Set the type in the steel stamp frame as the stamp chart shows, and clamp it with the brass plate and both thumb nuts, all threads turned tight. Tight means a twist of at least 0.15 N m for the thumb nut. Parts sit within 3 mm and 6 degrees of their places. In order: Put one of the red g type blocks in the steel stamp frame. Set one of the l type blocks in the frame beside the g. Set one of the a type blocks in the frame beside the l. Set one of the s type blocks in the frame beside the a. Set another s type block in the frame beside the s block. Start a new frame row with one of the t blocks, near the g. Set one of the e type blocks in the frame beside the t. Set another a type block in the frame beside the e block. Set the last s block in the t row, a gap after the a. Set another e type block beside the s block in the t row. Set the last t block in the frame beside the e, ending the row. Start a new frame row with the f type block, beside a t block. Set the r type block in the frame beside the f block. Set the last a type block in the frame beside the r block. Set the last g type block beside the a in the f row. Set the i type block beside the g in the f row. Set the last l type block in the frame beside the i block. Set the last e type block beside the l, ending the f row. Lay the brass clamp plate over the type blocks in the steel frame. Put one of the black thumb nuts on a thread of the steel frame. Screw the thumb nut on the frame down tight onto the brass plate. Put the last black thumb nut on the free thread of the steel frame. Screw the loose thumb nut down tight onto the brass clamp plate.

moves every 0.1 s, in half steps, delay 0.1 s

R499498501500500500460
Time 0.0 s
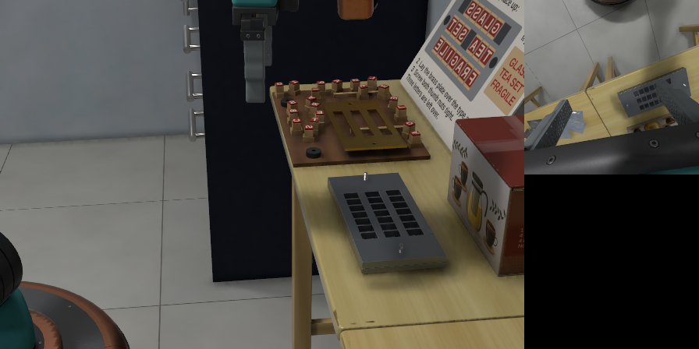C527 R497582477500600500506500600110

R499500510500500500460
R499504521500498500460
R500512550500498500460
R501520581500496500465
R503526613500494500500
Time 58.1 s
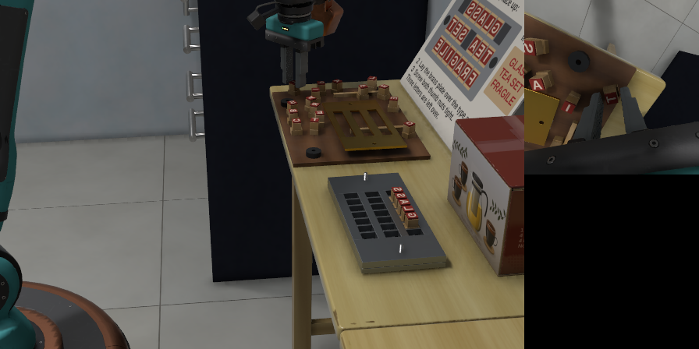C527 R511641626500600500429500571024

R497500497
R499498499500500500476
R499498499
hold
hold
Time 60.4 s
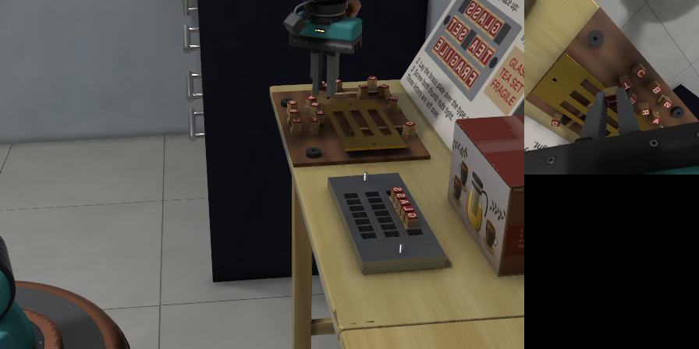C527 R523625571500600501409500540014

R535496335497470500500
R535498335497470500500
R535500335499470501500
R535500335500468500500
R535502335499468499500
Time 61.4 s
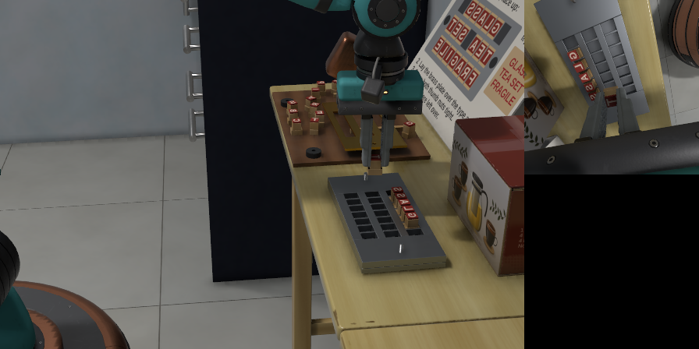C527 R537626506500600501400500498014

R516540422499486499500
R509540456
R502528483497496500500
hold
hold
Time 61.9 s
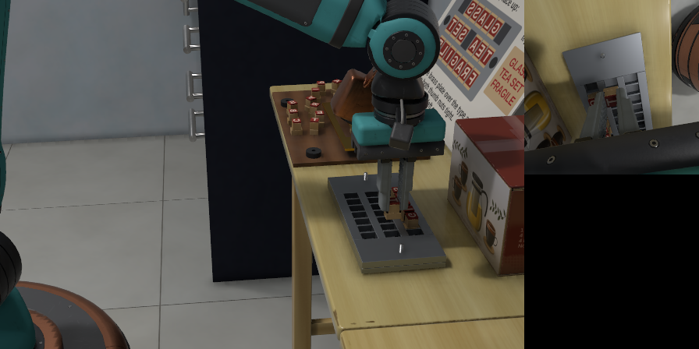C527 R541633490500600500401500488014

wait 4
R499498501
hold
hold
R499506501510500495500
R500514500518500490500
R500522500524500487500
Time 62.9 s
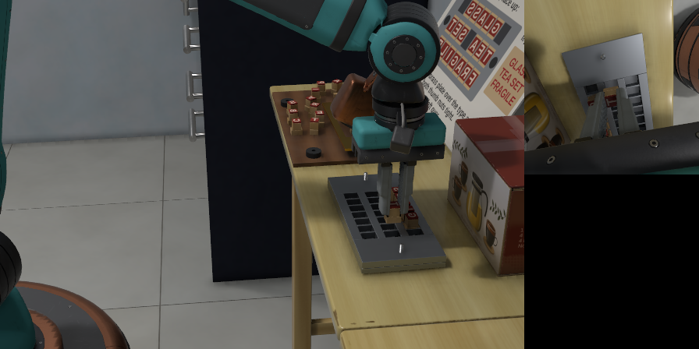C527 R541634490500600500401500487014

R499522499522498485500
R497520500515498490500
R497512500
R497508500
R497504497500500500500
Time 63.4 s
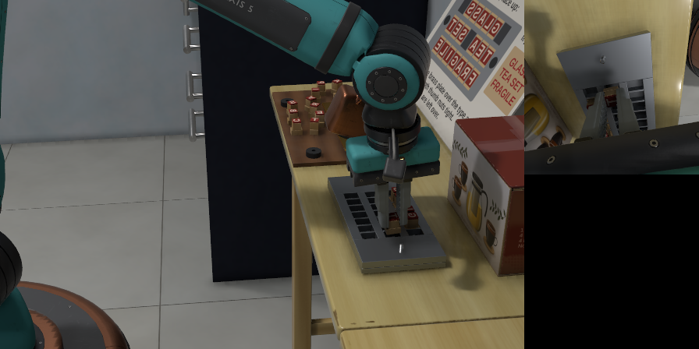C527 R541638490508599513401510487014

R497504497494502503500
R497506500489502506500
R500510503482502510500
R500512506475500515500
R502510504478500512500
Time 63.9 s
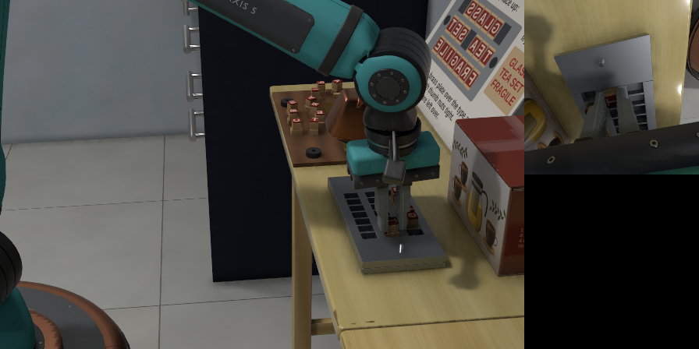C527 R541640489505599509401507488014

hold
hold
R499498501
hold
hold
R499498501500500500510
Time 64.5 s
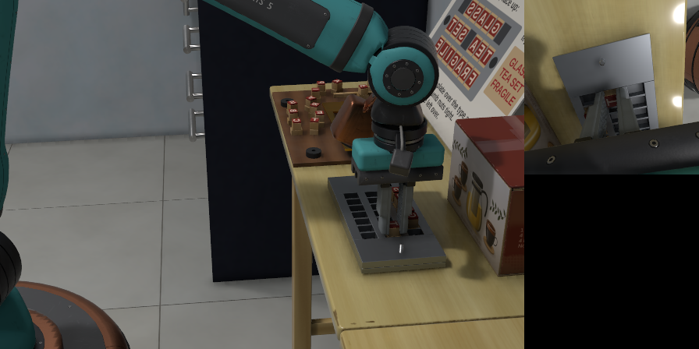C527 R541642490500600499401500487014

R499498501500500500507
hold
hold
R497490500
R497478500
R499460507
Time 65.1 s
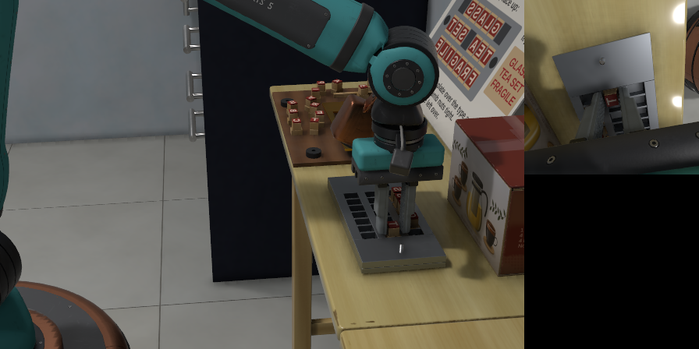C527 R541641490500600499401500487021

R501442520501502499500
R506436549501504499500
R509444586501508501500
R515458621500510500500
R517470645500512500500
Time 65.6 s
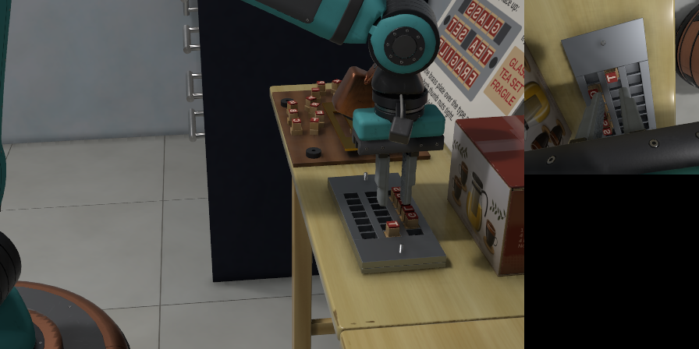C527 R542632496500600500401500489021

R517476657500514500503
R518480661500514500500
R520484662503514500500
R521488664503514500500
R521488664503514500500
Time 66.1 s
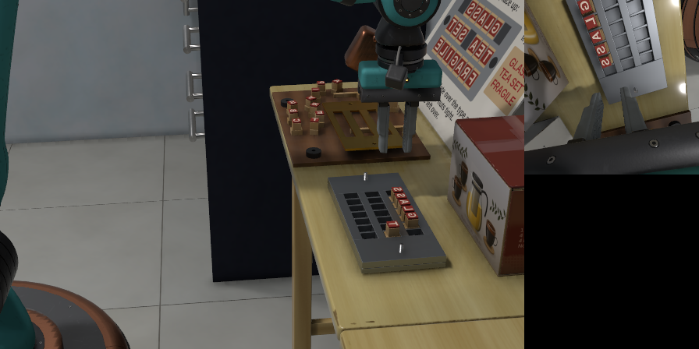C527 R546627526500600499400500499024

R519490664501514499500
R519492664501514499500
R519494664501514499500
R521496664503514500500
R521500664503514500500
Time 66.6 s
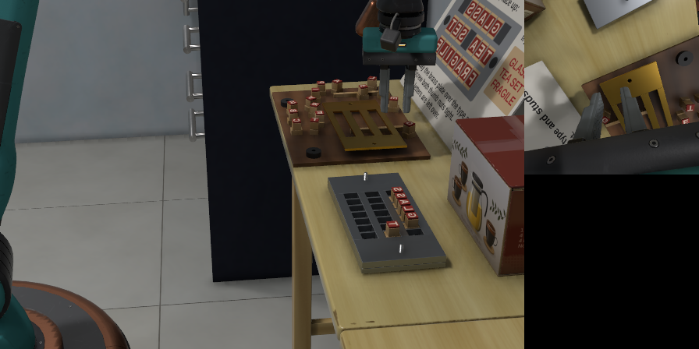C527 R550625559500600499400500509024

R520504662501514501500
R518506661500514500500
R518512649501514499500
R515524627501512499500
R510534592
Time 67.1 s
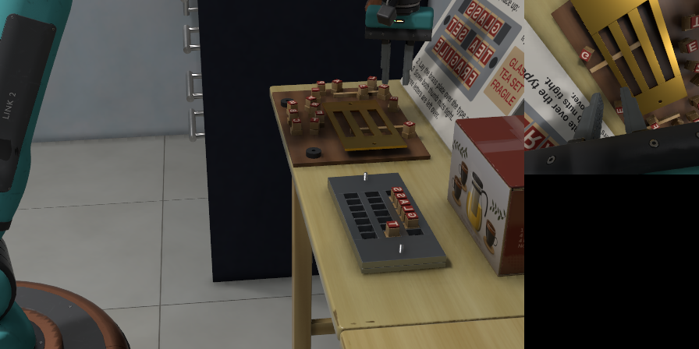C527 R555626592500600499402500519024

R506540555503504500500
R504532525
R500520508
hold
hold
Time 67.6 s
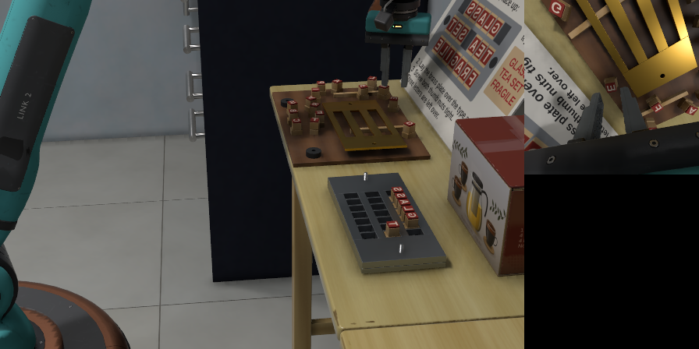C527 R557633604500600500402500522024

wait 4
R498496496
hold
hold
R499496499
hold
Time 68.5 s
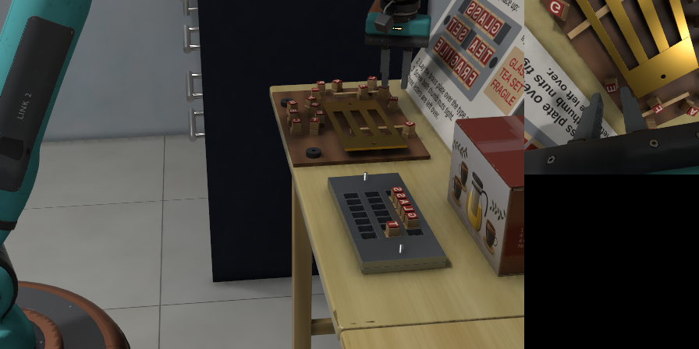C527 R557634604500600500402500522024

hold
R499504499
R499514499500502500500
R499528499
R499536499
R497536497
R497530497
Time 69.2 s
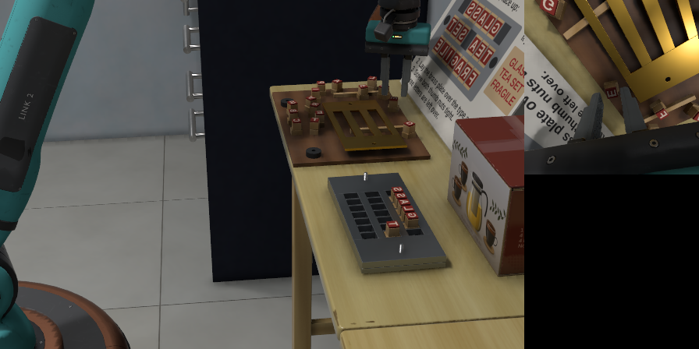C527 R557639604500600500403500523024

R497518497
hold
hold
R499498499500500500476
hold
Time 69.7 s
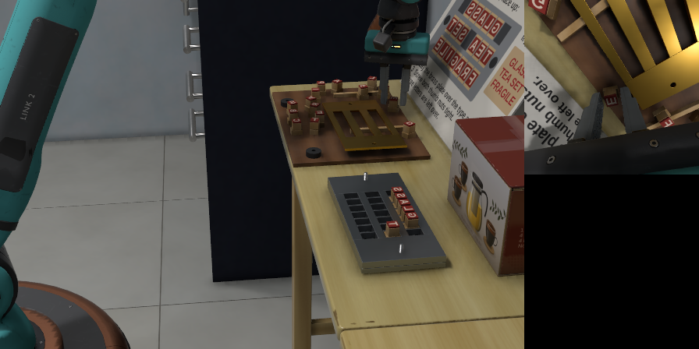C527 R557642604500600500403500523024

hold
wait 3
R499482499
R499464499
R497440494500504500500
R495428485500510500500
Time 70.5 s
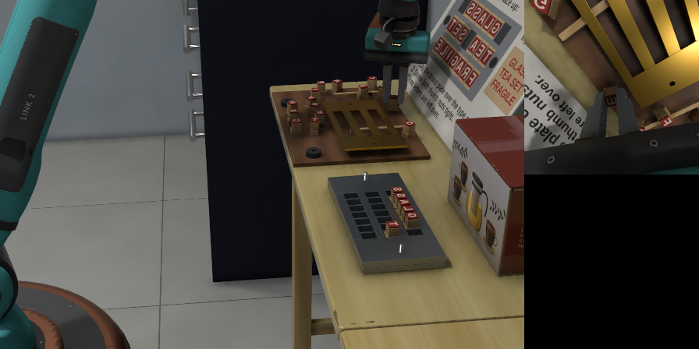C527 R557640604500600500403500523014

R492430459500530500500
R488442431500550500500
R485458397500574500500
R481470375499590499500
R478478361499600499500
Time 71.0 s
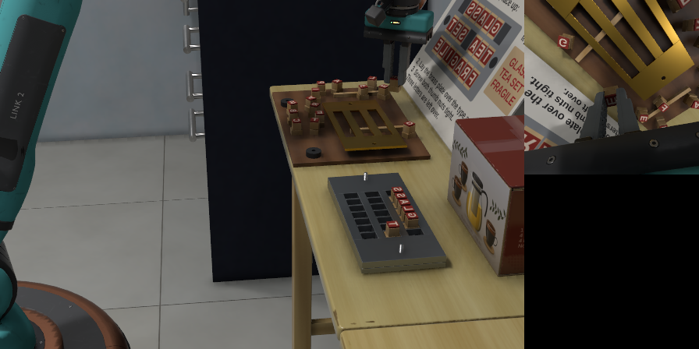C527 R555628595499600500411499545014

R478482355499604499500
R476486354499604499500
R476488354500606500500
R476490354500606500500
R476492354500606500500
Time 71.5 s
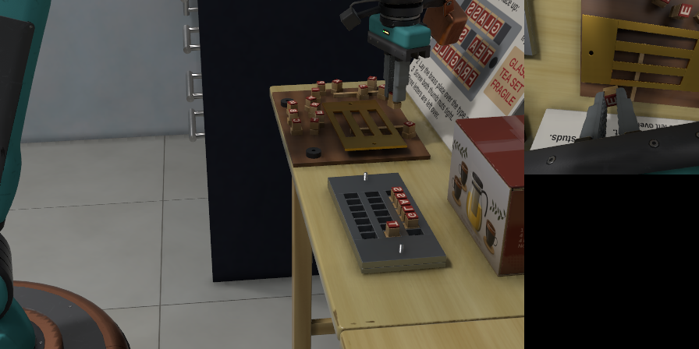C527 R551625567500600500463500593014

R476494354497606500500
R478496352497606500500
R478496352497606500500
R476500351497606500500
R476502354497604500500
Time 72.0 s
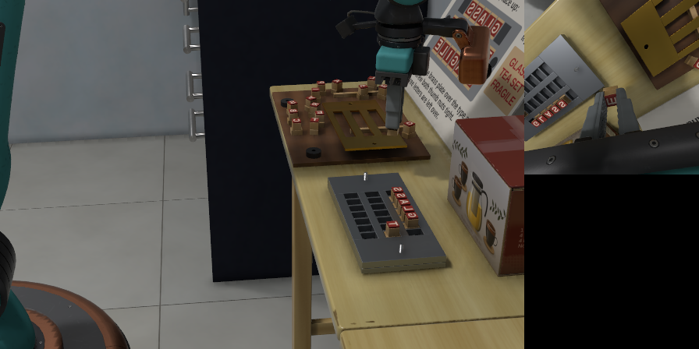C527 R547625537500600501536499593014

R476504354499604501500
R478506355500604500500
R478510358500602500500
R480520376497588500500
R483530401497570500500
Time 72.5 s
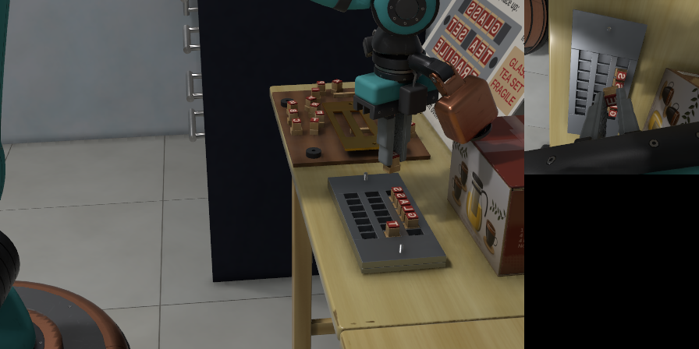C527 R543626508500600501589499545014

R491538437497546500500
R495540465499526501500
R497530486
hold
hold
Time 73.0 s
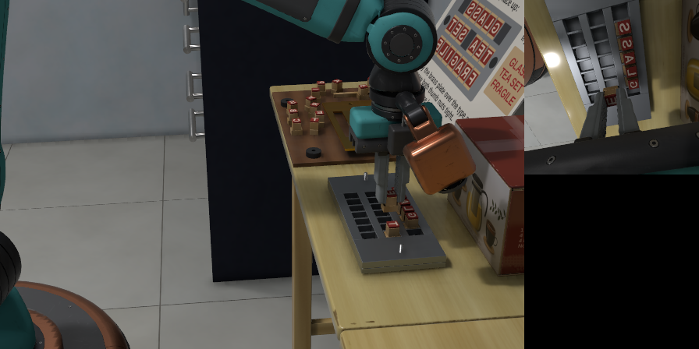C527 R541633495500600500599500513014

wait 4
R499498501
hold
hold
R499508501491500492500
R499516501485500483500
R497522503481502479500
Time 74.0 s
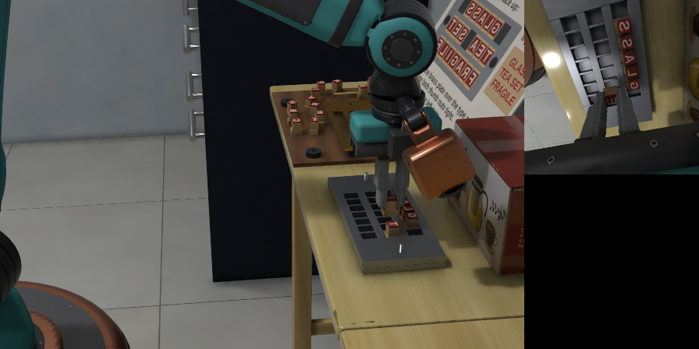C527 R541634495500600499599500513014

R497522503483502481500
R499518501487502488500
R499514501493500493500
R497508500
R494504503
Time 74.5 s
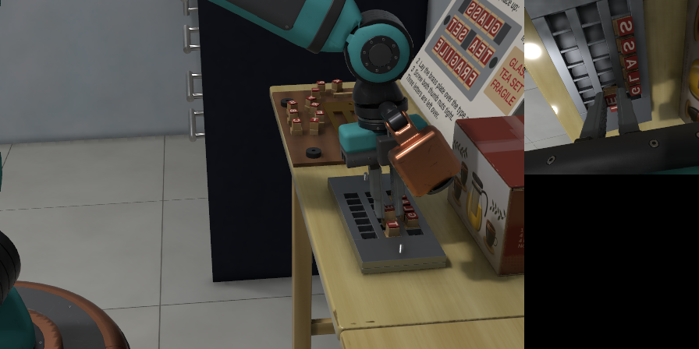C527 R541639495511599489599491512014

R496502502503500503500
R497506500507500507500
R500510500516500515500
R501514499522498521500
R501512499519498518500
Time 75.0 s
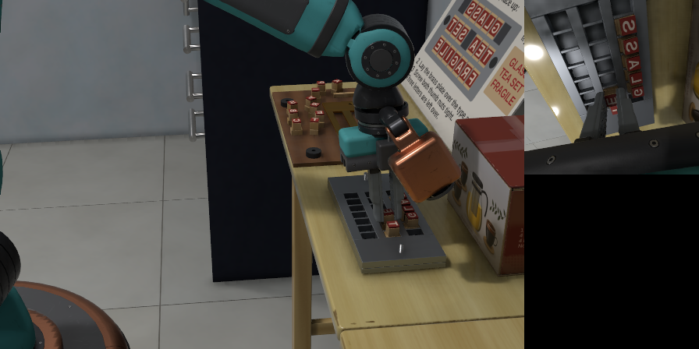C527 R540640495508599492599493512014

R500506500
hold
hold
hold
R499500501501500501510
R499500501500500500507
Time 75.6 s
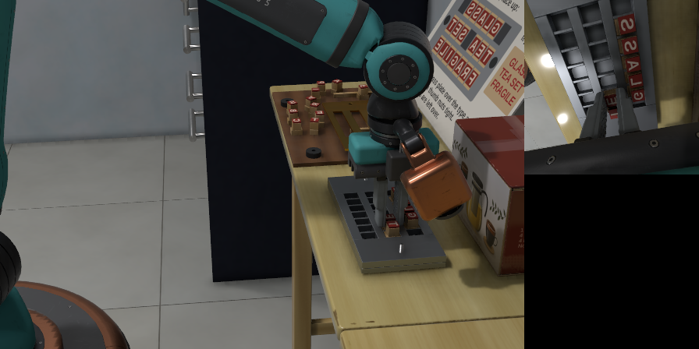C527 R541642495501600500599499513014

hold
hold
R497488500
R497476500
R497458509
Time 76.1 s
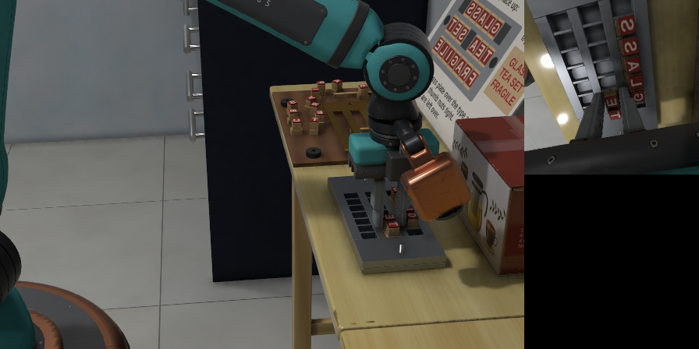C527 R541642495500600500599500513021

R498442523500498500500
R496438554500494500500
R493446592500488500500
R489460628500482500500
R487470650500478500500
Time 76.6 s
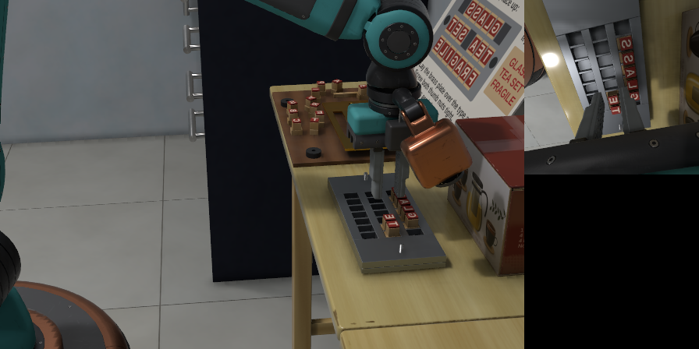C527 R540632502500600500599500516021

R487478662501478501500
R487482667501476501500
R486484669501476501500
R486486669503476500500
R486488669503478500500
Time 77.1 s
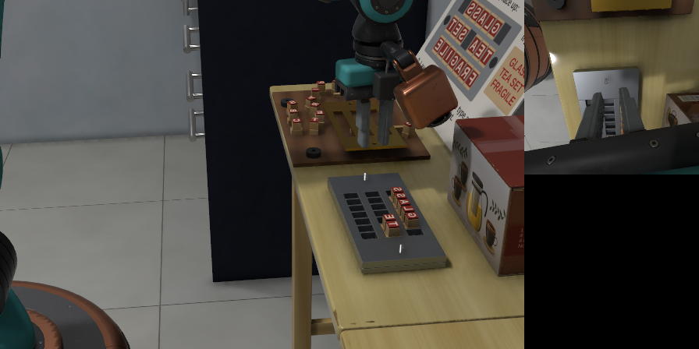C527 R538628533500600499595500531021

R487490667503478500500
R487492667501478499500
R487494667501476499500
R486494669500476500500
R486496669501476501500
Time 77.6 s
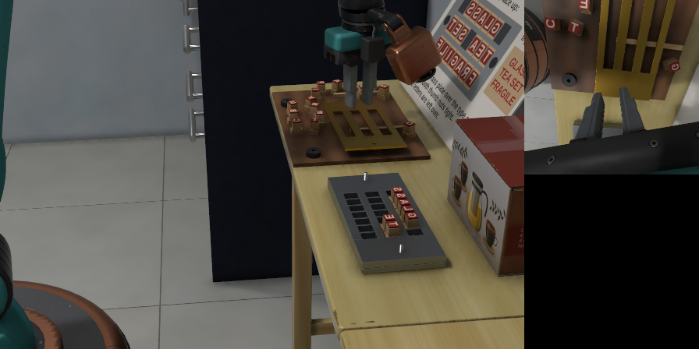C527 R536626567500600499589500545021

R487498667501478501500
R487500667503478500500
R487504667503476500500
R487504667503476500500
R487512656501478501500
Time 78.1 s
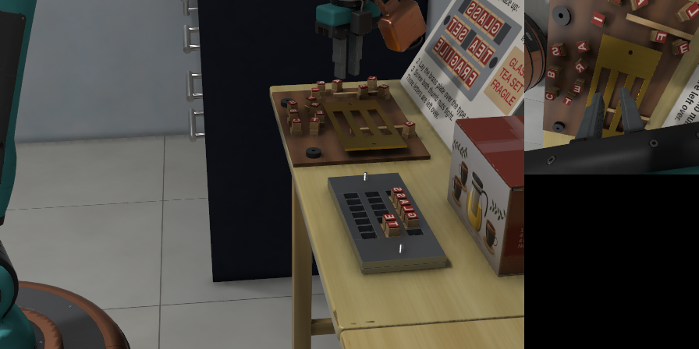C527 R534626601500600499581500559021

R489524636501482501500
R493534601503486500500
R496540562
R497532530
R497520511
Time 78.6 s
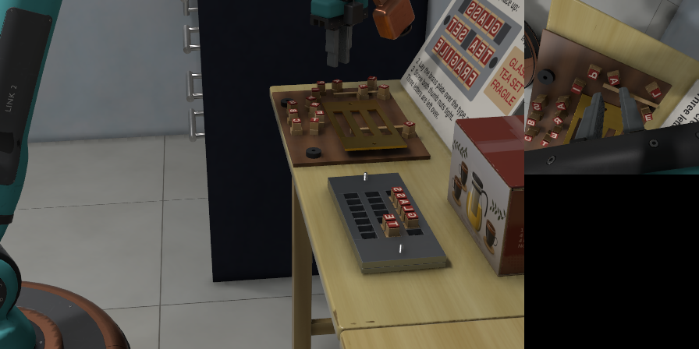C527 R532631626500600500573500569021

R499508501500500500500
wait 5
R497496497
hold
R498496496
hold
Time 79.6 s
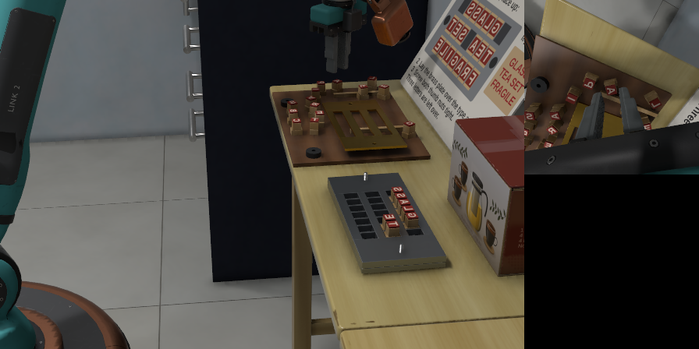C527 R532634628500600500572500569021

hold
hold
R499504499
R499514499
R499528499
R499536499
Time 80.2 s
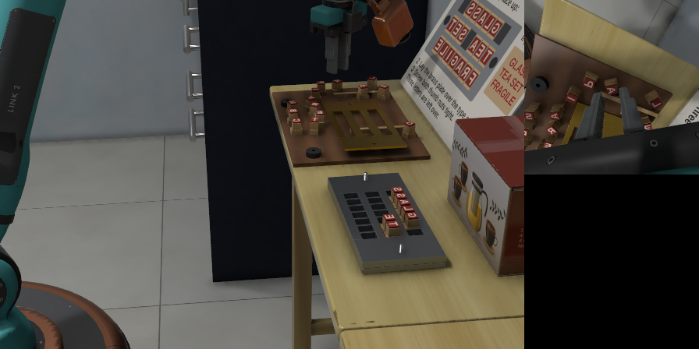C527 R532635627500600500572500569021

R499536499
R499530499
hold
R499508499
hold
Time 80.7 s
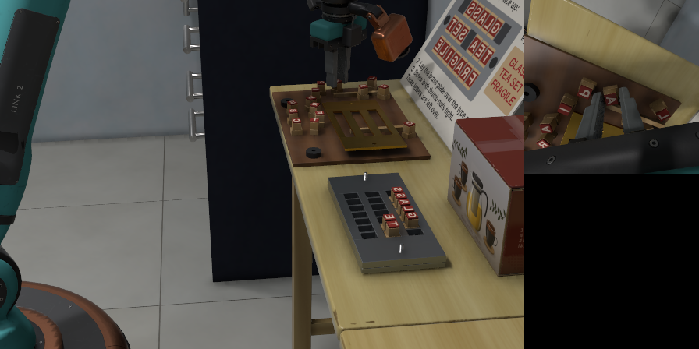C527 R532642627500600500572500569021

R499498499500502500479
hold
hold
hold
hold
hold
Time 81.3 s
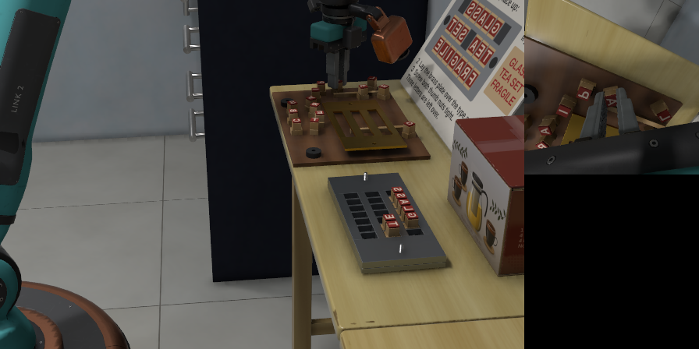C527 R532642627500600500573500568014

R497482497
R497466497
R498442493
R499428480500502500500
R501428449500506500500
R503438412501512499500
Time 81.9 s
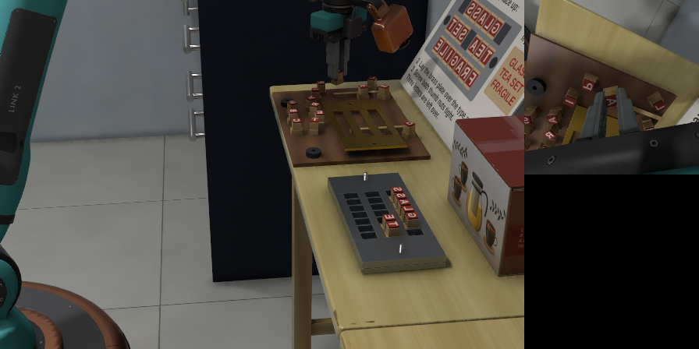C527 R532635626500600500573501568014

R505456375500518500500
R507470353500520500500
R508480340500522500500
R508484334499522499500
R508486331499524499500
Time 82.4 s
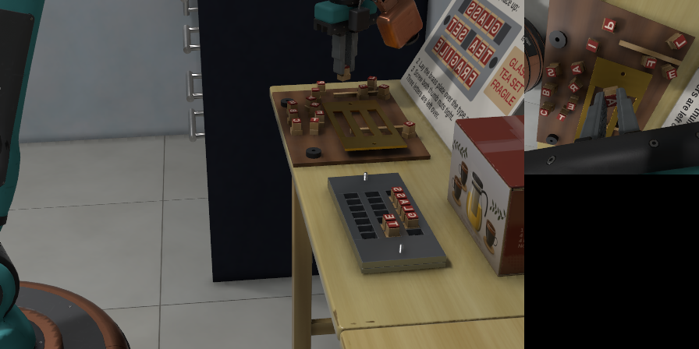C527 R534627603500600501580500560014

R508488331499524499500
R508490331497524500500
R508492331497524500500
R508494329497524500500
R508496329500524500500
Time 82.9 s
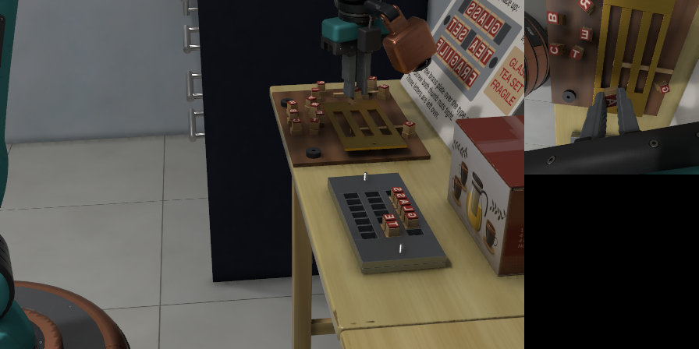C527 R536625570500600500589500545014

R508498329500524500500
R508500331500524500500
R510502330497522500500
R510504330497522500500
R510506330497522500500
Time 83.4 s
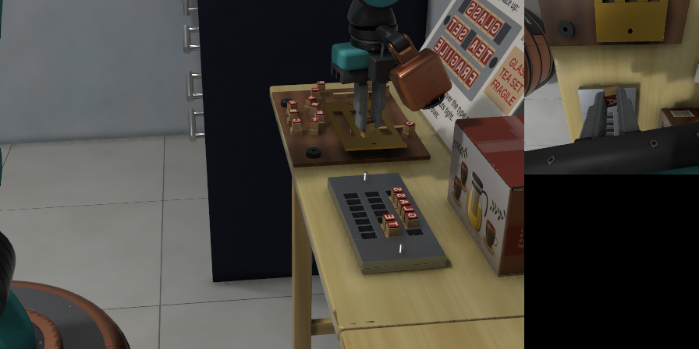C527 R538625536500600501595500530014

R508510334497524500500
R506520354497520500500
R505532381497518500500
R504540421
R503542456
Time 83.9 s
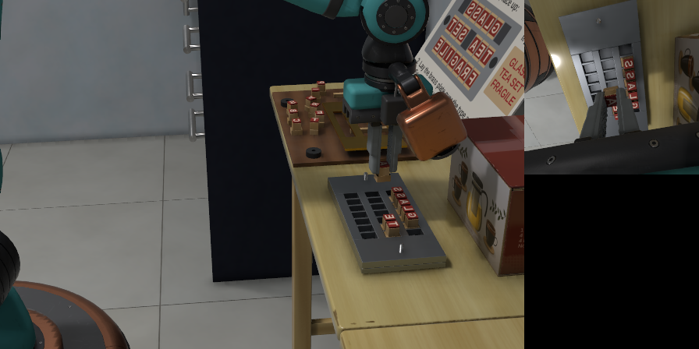C527 R539628505500600501599500515014

R501530482
hold
hold
hold
hold
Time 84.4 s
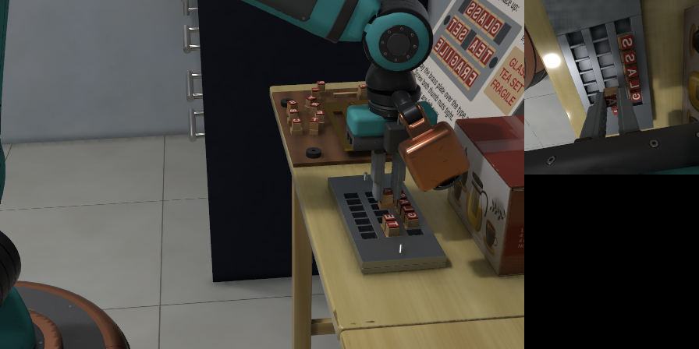C527 R540634499500600500599500513014

hold
hold
R497498503
hold
hold
R499498501
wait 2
R500506500493500493500
R500514500485502486500
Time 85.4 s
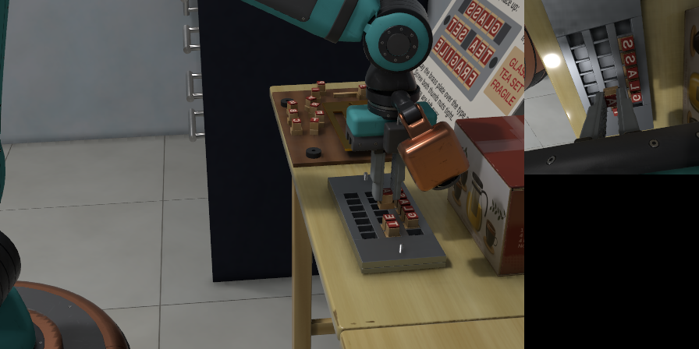C527 R540634500500600500599500513014

R497520500481502482500
R497522500481502482500
R499520501487500488500
R499514501
hold
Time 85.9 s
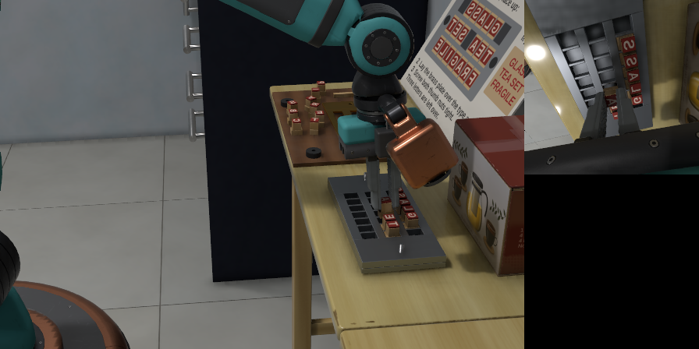C527 R540638500509599489599492512014

R496502502
R496502502504500501500
R497506500509500505500
R500510497516500515500
R501514499522500521500
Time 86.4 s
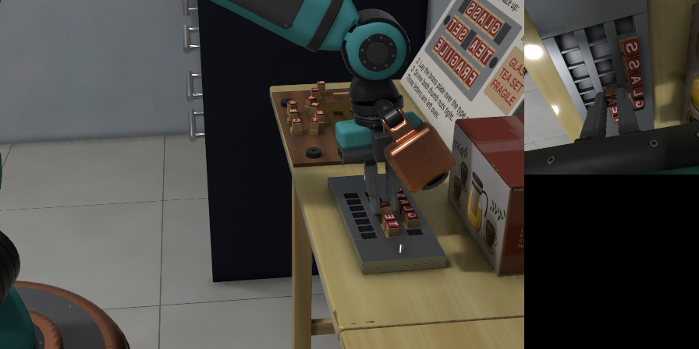C527 R540639500509599490599492513014

R501512499519498518500
hold
hold
hold
hold
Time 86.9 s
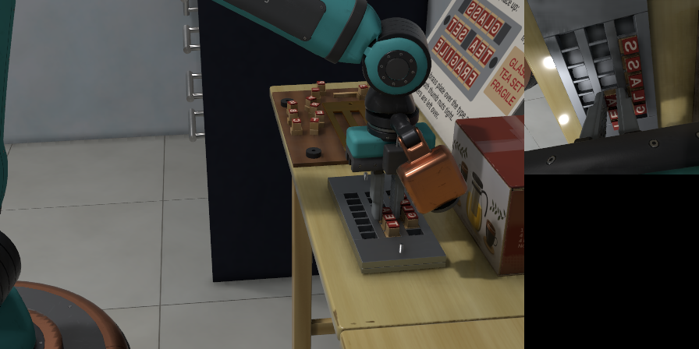C527 R540642499500600500599500513014

R499498501500500500510
R499498501500500500507
hold
hold
R499496499
R499484499
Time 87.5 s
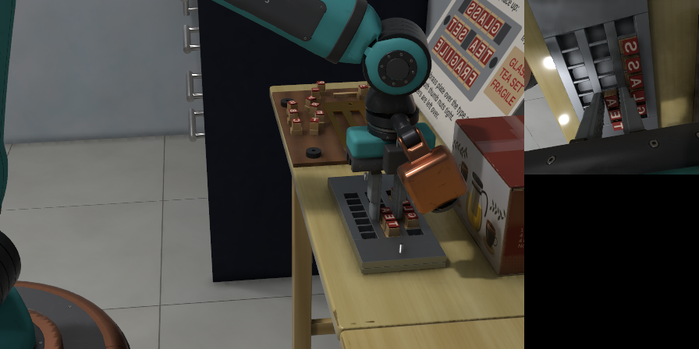C527 R540642500500600500599500513021

R499466501
R493448513500494500500
R488438530500486500500
R479440566500466500500
R467450601500446500503
